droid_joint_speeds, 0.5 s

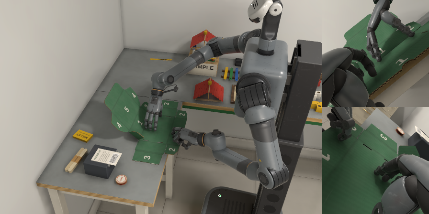R joints 47 46 -65 98 87 -48 -42, 514 -32 19, 0 3 -100, 2 100 3, 96, tips 17 -13 122, 29 106 123, 6 107 124, -18 107 121. L joints -27 26 -46 106 -91 -36 103, 378 57 -6, 58 -6 -81, -81 8 -58, 29, tips 17 -15 108, 27 -77 109, 6 -44 75, -13 -40 66. Torso joints 689. Base. Camera 83 1265 1152, 24 -76 -61, -96 -30 -1

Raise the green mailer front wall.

[-0.02, -0.06, -0.01, -0.09, 0.00, 0.02, -0.06, 0.00, 0.000, 0.000, 0.000, 0.000, 0.000, 0.000, 0.000, 0.000, 0.000, 0.000, 0.000, 0.000, 0.05, -0.11, 0.09, 0.08, 0.30, 0.09, -0.37, 0.70, 0.000, 0.000, 0.000, 0.000, 0.000, 0.000, 0.000, 0.000, 0.000, 0.000, 0.000, 0.000, -0.001, 0.000, 0.000, 0.000]
